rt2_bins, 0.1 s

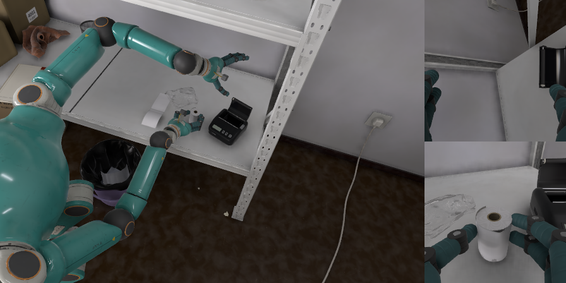R 619 383 52, 58 75 -31, 79 -61 1, 37, tips 0 -30 145, 12 26 147, -12 23 146. L 760 410 239, 82 30 -49, -37 -38 -85, 126, tips 0 75 145, 12 -74 147, -12 -74 147. Camera 486 -437 981, 16 59 -79, 99 -13 11

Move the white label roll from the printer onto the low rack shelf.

0 128 128 127 128 128 128 209 128 128 128 128 128 128 128 128 128 128 128 128 128 128 128 0 128 128 128 128 128 128 128 128 128
